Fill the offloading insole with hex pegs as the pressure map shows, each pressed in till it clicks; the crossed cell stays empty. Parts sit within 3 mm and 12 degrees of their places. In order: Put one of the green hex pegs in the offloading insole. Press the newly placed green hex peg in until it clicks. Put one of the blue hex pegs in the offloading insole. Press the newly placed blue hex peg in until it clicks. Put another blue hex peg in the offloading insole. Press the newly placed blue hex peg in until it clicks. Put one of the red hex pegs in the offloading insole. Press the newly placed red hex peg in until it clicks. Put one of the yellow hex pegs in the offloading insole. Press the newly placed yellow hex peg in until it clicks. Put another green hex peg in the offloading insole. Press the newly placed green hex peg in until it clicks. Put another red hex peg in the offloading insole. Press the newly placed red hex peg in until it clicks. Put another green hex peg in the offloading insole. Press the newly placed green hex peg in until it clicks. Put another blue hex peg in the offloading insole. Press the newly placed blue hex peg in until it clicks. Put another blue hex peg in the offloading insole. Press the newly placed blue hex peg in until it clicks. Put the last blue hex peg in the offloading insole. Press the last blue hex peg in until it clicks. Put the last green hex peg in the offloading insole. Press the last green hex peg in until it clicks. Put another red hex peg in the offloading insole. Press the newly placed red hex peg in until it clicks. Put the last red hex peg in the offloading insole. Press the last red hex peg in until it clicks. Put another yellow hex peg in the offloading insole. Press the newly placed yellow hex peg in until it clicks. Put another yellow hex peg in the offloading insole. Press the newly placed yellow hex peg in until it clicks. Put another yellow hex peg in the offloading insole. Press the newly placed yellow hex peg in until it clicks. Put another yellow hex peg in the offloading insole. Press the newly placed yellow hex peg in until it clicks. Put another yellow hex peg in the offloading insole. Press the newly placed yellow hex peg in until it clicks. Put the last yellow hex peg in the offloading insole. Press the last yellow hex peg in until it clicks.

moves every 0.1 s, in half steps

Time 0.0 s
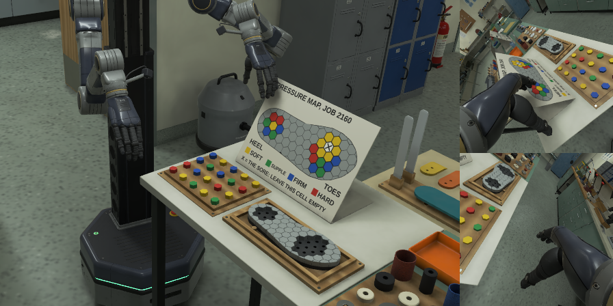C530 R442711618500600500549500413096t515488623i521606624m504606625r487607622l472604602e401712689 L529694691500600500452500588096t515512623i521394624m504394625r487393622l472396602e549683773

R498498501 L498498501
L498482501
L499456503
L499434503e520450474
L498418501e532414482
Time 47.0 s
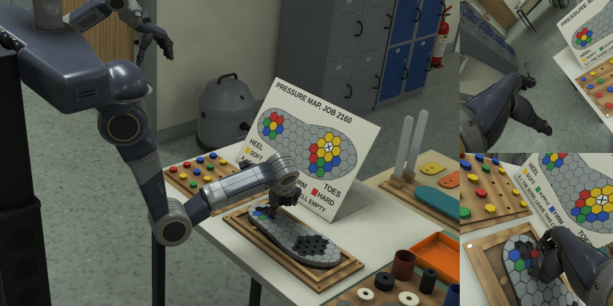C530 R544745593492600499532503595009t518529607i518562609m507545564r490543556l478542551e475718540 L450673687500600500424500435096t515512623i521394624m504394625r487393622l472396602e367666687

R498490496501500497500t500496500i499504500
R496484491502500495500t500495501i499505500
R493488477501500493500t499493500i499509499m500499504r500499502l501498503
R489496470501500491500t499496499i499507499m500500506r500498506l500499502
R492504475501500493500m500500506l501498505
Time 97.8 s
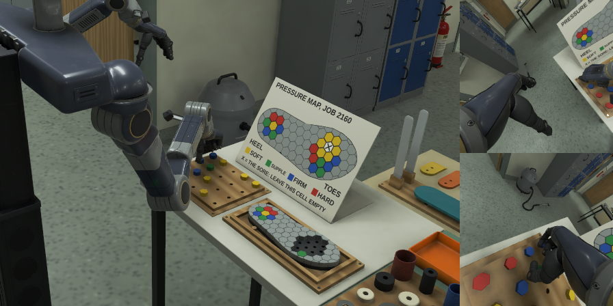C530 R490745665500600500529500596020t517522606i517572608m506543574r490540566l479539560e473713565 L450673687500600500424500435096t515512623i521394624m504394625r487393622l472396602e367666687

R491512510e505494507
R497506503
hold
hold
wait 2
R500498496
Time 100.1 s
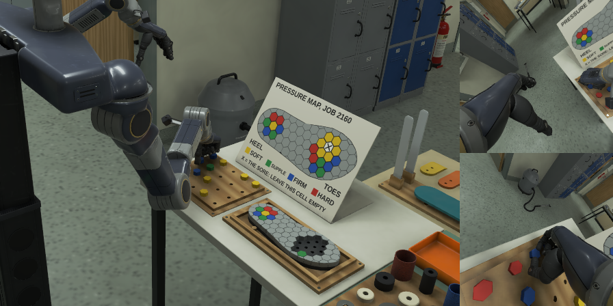C530 R489749666500600500527500596008t518530607i518562608m507543571r490540564l479539557e473713565 L450673687500600500424500435096t515512623i521394624m504394625r487393622l472396602e367666687

Rt501512495i503486493m500500497r500500497l501501497
Rm500500497r500500497
R499498498m500500497r500500497l500500498
R499490498m500500497r500500497l500500498
R499480498
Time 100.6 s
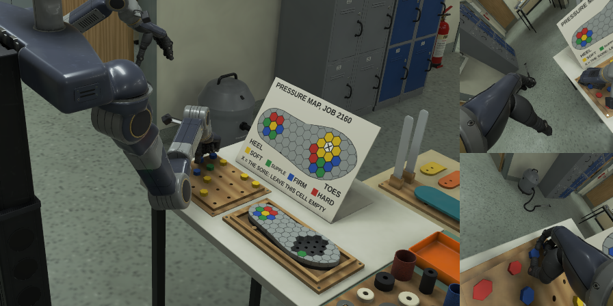C530 R489748666500600500527500596007t518530607i520561609m506543567r490540559l479540554e473713565 L450673687500600500424500435096t515512623i521394624m504394625r487393622l472396602e367666687

R499468498m500500497r500501497l500501498
R500464496
R507468486
R514476472m500501498r499501499l500501499
R526482454
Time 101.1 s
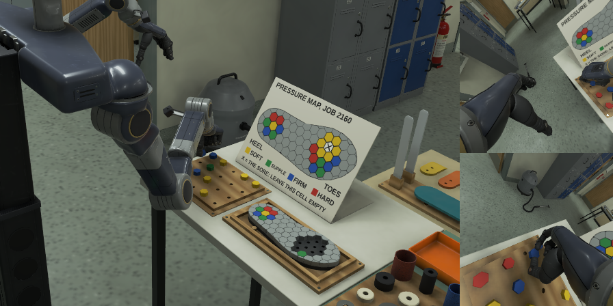C530 R492740662500600500527500596008t518530607i520561609m506544563r490541557l478541552e474713564 L450673687500600500424500435096t515512623i521394624m504394625r487393622l472396602e367666687

R536484437500502500500
R544490423m500501500r500501499l500501499
R549496414500502500500
R552498411499502498500
R552498411499502498500
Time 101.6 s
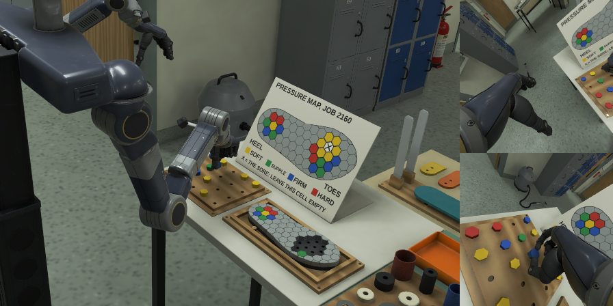C530 R505738640501600501529499596008t518530607i520561609m506545563r490542556l478542551e471718551 L450673687500600500424500435096t515512623i521394624m504394625r487393622l472396602e367666687

R552500413500502500500
R552500413500502500500
R552500413500502500500
R552500411500502500500
R552498411500502500500
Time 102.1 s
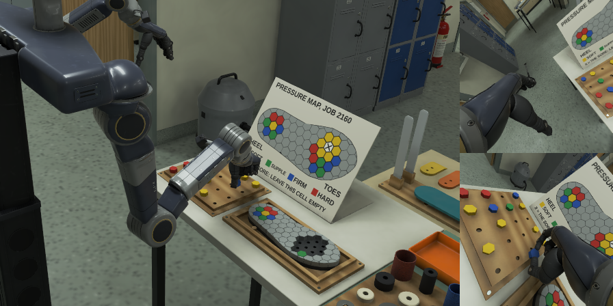C530 R519738616501600501531498595008t518530607i520561609m506545563r490542556l478542551e465721542 L450673687500600500424500435096t515512623i521394624m504394625r487393622l472396602e367666687

R552500411500502500500
R552500413499504498500
R550500414
R550500412
R552498411500502500500
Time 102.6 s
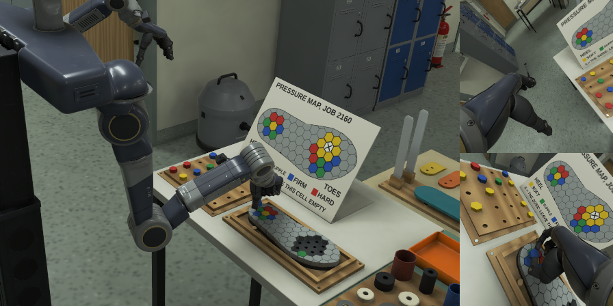C530 R534738591502600502533498594008t518530607i520561609m506545563r490542556l478542551e464721539 L450673687500600500424500435096t515512623i521394624m504394625r487393622l472396602e367666687

R552498413
R550500414500502500500t502512493r500501500
R552500411500504500500
R550500414
R545502420
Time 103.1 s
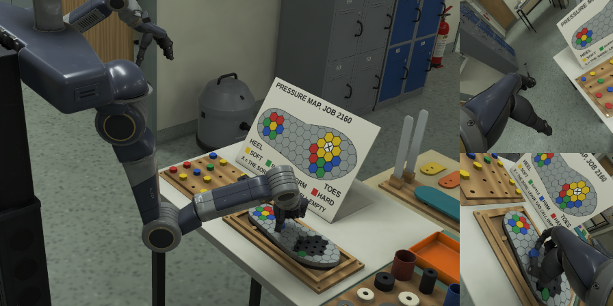C530 R548738568502600502535497594008t519530607i520562609m506545563r490543556l478542551e471720537 L450673687500600500424500435096t515512623i521394624m504394625r487393622l472396602e367666687

R540504429499502498500
R534506442
R525506457500502500500
R514506472
R506504484
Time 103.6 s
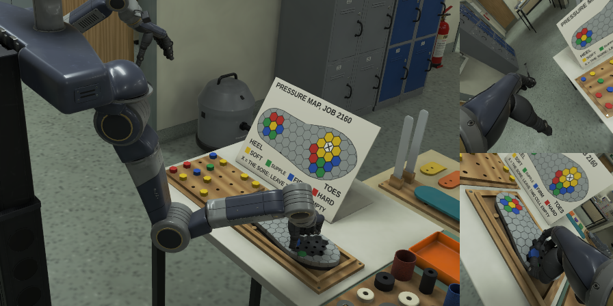C530 R556740555502600502536497593008t519530607i520562609m506545563r490543556l478542551e478717534 L450673687500600500424500435096t515512623i521394624m504394625r487393622l472396602e367666687

R501500493
hold
hold
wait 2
R496500502
hold
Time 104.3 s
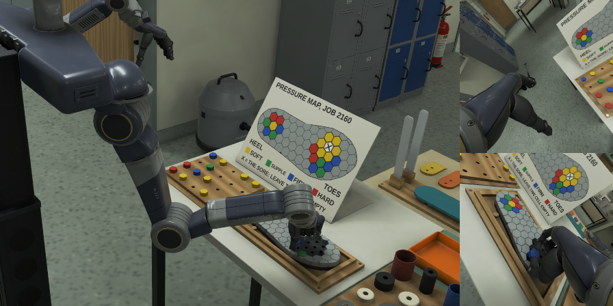C530 R556740555502600502536497593008t519530607i520562609m506545563r490543556l478542551e478717534 L450673687500600500424500435096t515512623i521394624m504394625r487393622l472396602e367666687

hold
hold
R500506496502504499500
R503514492502508499500
R502518495
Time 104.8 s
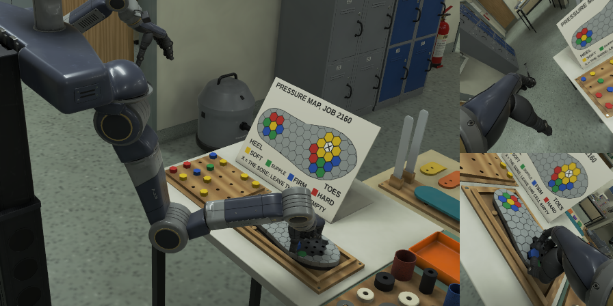C530 R556743554502600503539496592008t519530607i520562609m506545563r490543556l478542551e477718534 L450673687500600500424500435096t515512623i521394624m504394625r487393622l472396602e367666687

R499516498
R497514499
R497510499
hold
hold
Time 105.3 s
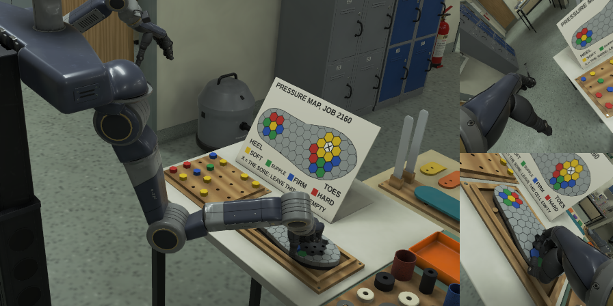C530 R556745554503600503540496592008t519530607i520562609m506545563r490543556l478542551e476718534 L450673687500600500424500435096t515512623i521394624m504394625r487393622l472396602e367666687

Rt501509496i500489494
R497500499t500503499i499496499
Rt500499500i500501500
R499498498t500498500i501502500
R498490496t500496501i501504500
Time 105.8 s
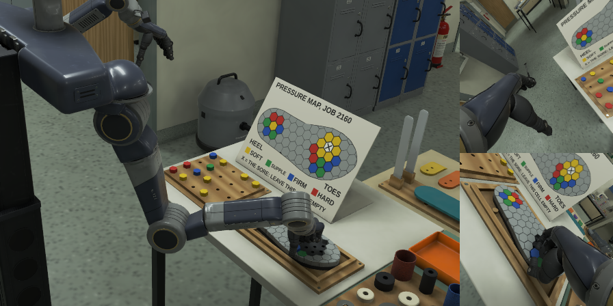C530 R556745554502600503539497592011t519529607i520563609m506545563r490543556l478542551e476718534 L450673687500600500424500435096t515512623i521394624m504394625r487393622l472396602e367666687

R496482491498500501500t500495500i501504500
R490486480496500502500t498492500i498509499m500499505r500498504l500498503
R487494473497500503500t498495500m500500506r500499503l500499503
R488504477497500503500t498498499i497504499m500500506r500498507l501498506
R492510486m500500506r500500504l501499504
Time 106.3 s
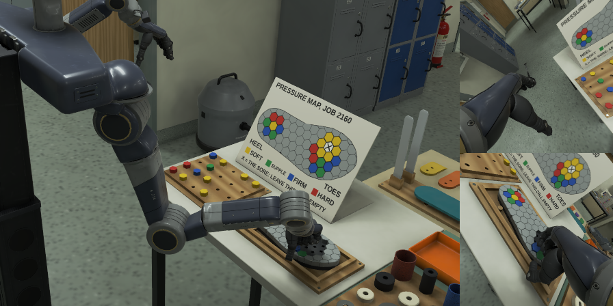C530 R553743549500600500539500592022t517521607i518572608m506545569r490541561l478540556e476718533 L450673687500600500424500435096t515512623i521394624m504394625r487393622l472396602e367666687

R496518495m500499505r500500504l500500503
R498524496i499500500r500500502l500500502
R497528497r500500502
R498532496m500500501
R498528494i499501503r500499501l501500501
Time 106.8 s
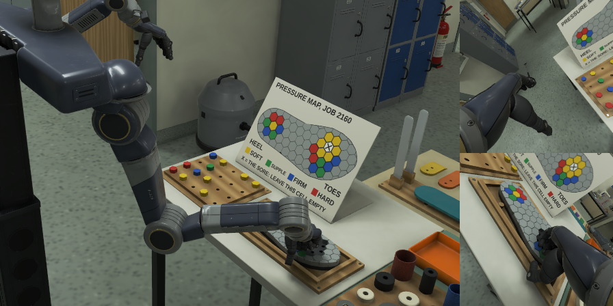C530 R554747550502600501539498592021t517522606i517571604m506544574r490541565l478540558e475719533 L450673687500600500424500435096t515512623i521394624m504394625r487393622l472396602e367666687

Rr500499501
Ri499502505r500499501
Rl500499501
R496516495i498502506
R496498495i498503506
R495480498i498503506
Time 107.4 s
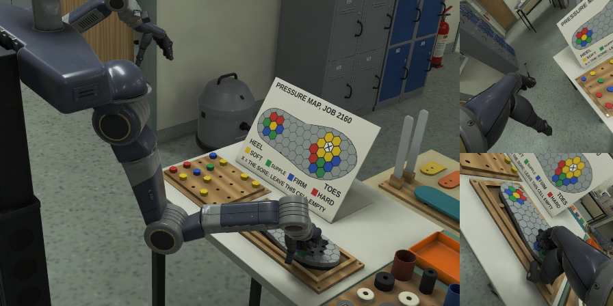C530 R553745549501600501540499592021t517522606i516572609m506544574r490540566l479539560e475719533 L450674687500600500424500435096t515512623i521394624m504394625r487393622l472396602e367666687

R492476508
R483478522i500500499
R470482541i501498497
R457484557500502500500
R450490571
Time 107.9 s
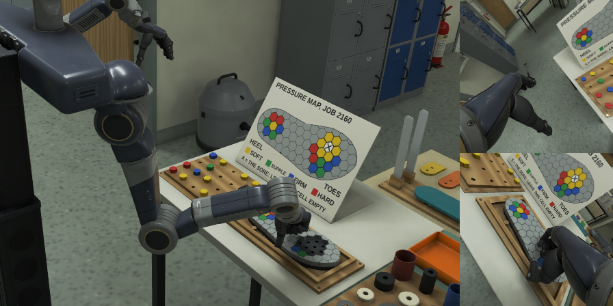C530 R546740560500600500540500591021t517522606i517572608m506544574r490540566l479539560e471720535 L450673687500600500424500435096t515512623i521394624m504394625r487393622l472396602e367666687

R445498580
R443500582500502500500
R443500582
R442500583
R442498583501502502500
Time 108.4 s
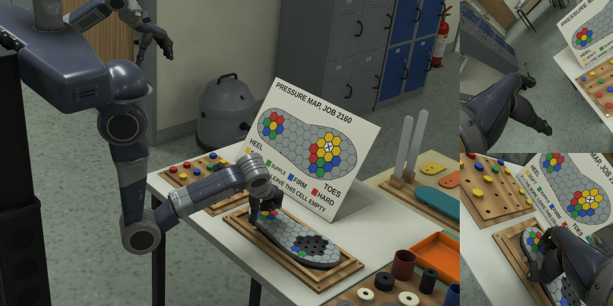C530 R530740584500600499541500591021t517522606i517572608m506544574r490540566l479539560e458722537 L450673687500600500424500435096t515512623i521394624m504394625r487393622l472396602e367666687

R443498580
R443500580502502499500
R443500582
R443500582502502499500
R443500582
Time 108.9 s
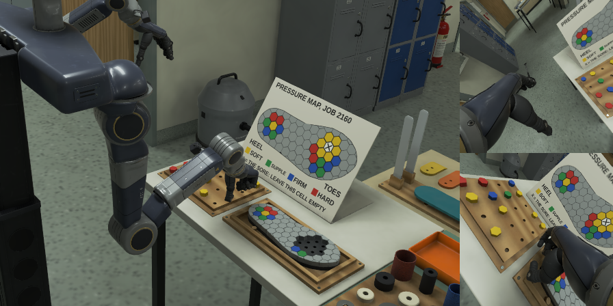C530 R514740607500600500543500590021t517522606i517572608m506544574r490540566l479539560e454723536 L450673687500600500424500435096t515512623i521394624m504394625r487393622l472396602e367666687

R443500580500502500500
R443498580
R443498582
R443500582503502501500e537494526
R445502580
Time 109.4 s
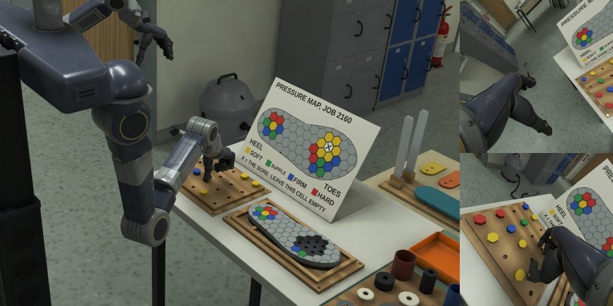C530 R499740631500600500545500589021t517522606i517572608m506544574r490540566l479539560e461722541 L450673687500600500424500435096t515512623i521394624m504394625r487393622l472396602e367666687

R448508572500502500500
R452516566
R463520552502502499500
R472520538
R483516522
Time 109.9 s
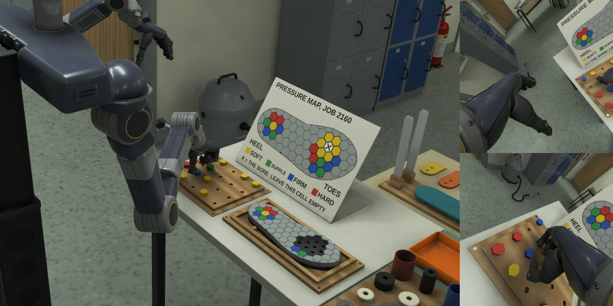C530 R488745647500600500546500589021t517522606i517572608m506544574r490540566l479539560e467720549 L450673687500600500424500435096t515512623i521394624m504394625r487393622l472396602e367666687

R489512511
R494506502
hold
R501500497
hold
Rt500504500i500495500
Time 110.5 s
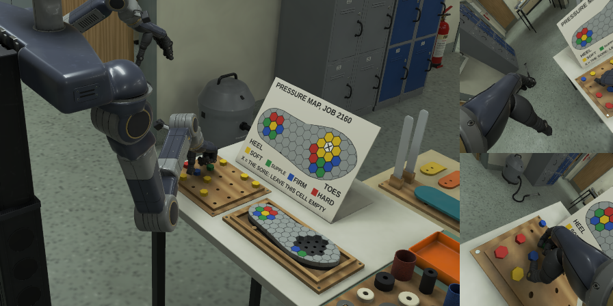C530 R487747648500600500546500589021t517522606i517572608m506544574r490540566l479539560e467720550 L450673687500600500424500435096t515512623i521394624m504394625r487393622l472396602e367666687

R501508497t500505500
R501516497500502500500i500495500
R500512496i501495500
Rt501502500i501494500
Rt501502500i501494500
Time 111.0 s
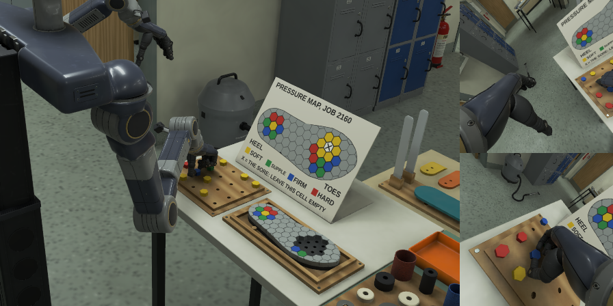C530 R488749648500600500547500588011t517527606i518563608m506544574r490540566l479539560e466720550 L450673687500600500424500435096t515512623i521394624m504394625r487393622l472396602e367666687

Rt500503500i500494500
Rt500501500i500499499
Rt500503498i501496497m500500499r500500499l500501499
Rt501508496i502492495m500500497r500500497l501500497
Rt501511495i502489494l501500497
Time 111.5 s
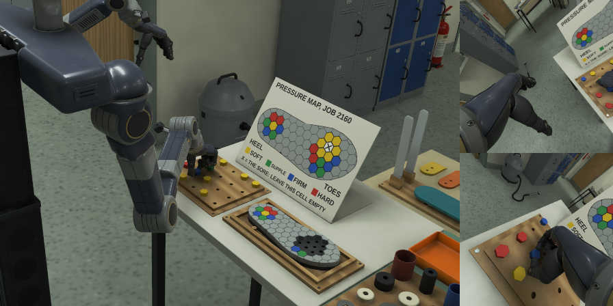C530 R488749648500600500547500588008t518529606i518562608m506544572r490540564l479539558e466720550 L450673687500600500424500435096t515512623i521394624m504394625r487393622l472396602e367666687

Ri502488494m500500497r500500497l501500497
Rt500511495i502486493m500500497r500500497l501500497
Rm500500497r500500497
Rm500500497r500500497l500500498
hold
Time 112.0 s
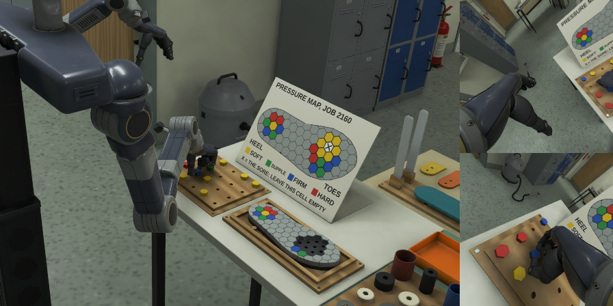C530 R488749648500600500547500588008t518530607i518562609m507544568r491540560l479539554e466720550 L450673687500600500424500435096t515512623i521394624m504394625r487393622l472396602e367666687

R501492497m500500497r500501497l500501498
R501480497
R499470498m500500497l500501498
R501464497
R508468488m500501498r499501499l500501499
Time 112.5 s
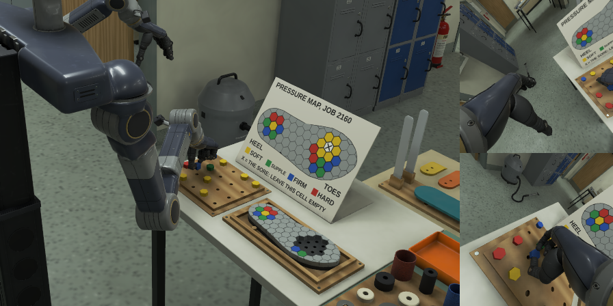C530 R488742648500600500547500588008t518529607i518561609m507544564r491541557l479540552e467719551 L450673687500600500424500435096t515512623i521394624m504394625r487393622l472396602e367666687

R518476475
R533480456500498500500
R546482439r500502499l500501500
R556490427500498500500
R564496419500496500500
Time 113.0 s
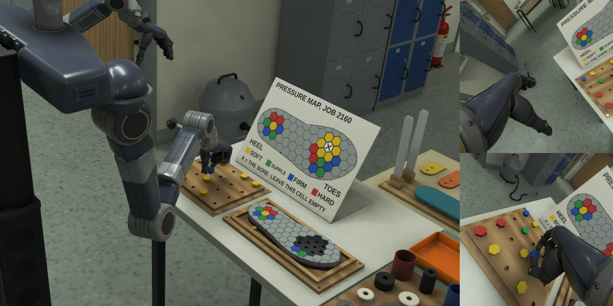C530 R500738632500600500545500589009t518529607i518561609m507545563r490543556l478542551e465721544 L450673687500600500424500435096t515512623i521394624m504394625r487393622l472396602e367666687

R565498416
R565500416500498500500
R566500416502498499500
R566500416502496499500
R566500416
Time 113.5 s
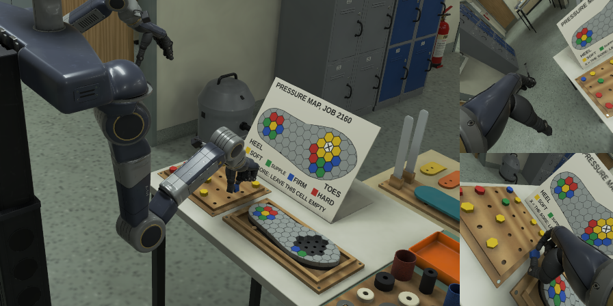C530 R518738609501600502542498591009t518529607i518561609m507545563r490543556l478542551e459722538 L450673687500600500424500435096t515512623i521394624m504394625r487393622l472396602e367666687

R565500416500498500500
R565498416500498500500
R566498416500496500500
R566500416
R565500416500498500500
